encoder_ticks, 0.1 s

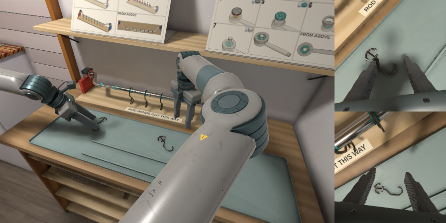R joints 108 19 -114 63 -67 82 69, 755 -159 99, 1 0 -100, -50 -87 -1, 64. L joints 103 56 -109 125 -112 53 -136, 607 203 48, 45 -30 -84, -56 -83 0, 60. Torso joints 614. Base. Camera 213 -340 599, 71 33 -63, 45 -89 3
3273,2262,754,2765,1286,2979,2834,64,3222,2682,808,3474,779,2653,499,60,614,0,0,2048

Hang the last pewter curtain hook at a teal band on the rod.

3273,2262,754,2764,1286,2979,2834,64,3222,2673,811,3457,785,2661,512,60,614,0,0,2048
